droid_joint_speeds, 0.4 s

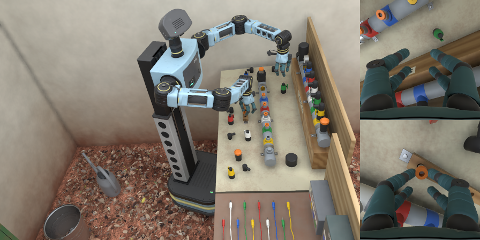R joints 78 -12 -109 74 -98 72 132, 359 134 52, 0 -1 -100, -74 67 -1, 17, tips 19 -14 132, 19 20 132, -19 22 131, -19 -22 131. L joints 88 59 -88 89 -91 90 111, 517 331 213, 0 0 -100, 15 99 0, 34, tips 19 25 131, 19 -26 131, -19 -25 131, -19 25 131. Torso joints 731. Base. Camera 828 -1234 1380, -43 61 -67, 89 41 -20

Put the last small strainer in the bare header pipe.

[0.28, 0.47, 0.19, 0.31, 0.17, 0.17, -0.22, 0.98, 0.000, 0.000, 0.000, 0.000, 0.000, 0.000, 0.000, 0.000, 0.000, 0.000, 0.000, 0.000, 0.00, 0.00, 0.00, 0.00, 0.00, 0.00, 0.00, 0.69, 0.000, 0.000, 0.000, 0.000, 0.000, 0.000, 0.000, 0.000, 0.000, 0.000, 0.000, 0.000, 0.000, 0.000, 0.000, 0.000]
